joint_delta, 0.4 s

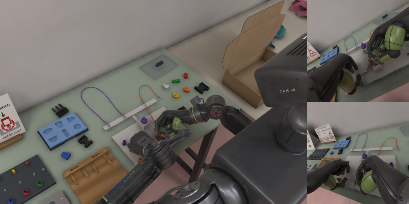R joints 1 15 -24 127 33 -69 56, 371 8 52, -11 79 -61, 99 1 -17, 0, tips 18 41 105, 20 51 107, 6 45 63, -10 43 56, -22 42 51. L joints 36 38 -73 133 5 -86 84, 372 65 17, 11 -19 -98, -99 -1 -11, 7, tips 18 -31 106, 18 -63 108, 6 -43 74, -9 -40 65, -22 -39 59. Torso joints 392. Base. Camera -49 461 901, 48 -47 -74, -63 -77 8

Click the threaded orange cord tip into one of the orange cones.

R499500500498500502499500t500506497i500494496m500500500r500500500l501499501 L480532525503523620551501t500500500i500500500m500500500r500500501l500500501 B500500500
